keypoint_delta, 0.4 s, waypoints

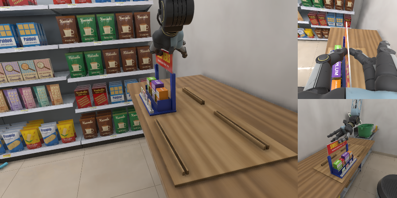R 59 75 778, -9 49 87, 99 -7 14, 0, tips 0 -11 176, 30 102 174, 0 11 178, -30 95 176. Camera 1126, -3 36 93, 100 7 0

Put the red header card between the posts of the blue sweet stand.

R499508497497498500506497501t500512495i500506496m500481491r500500500
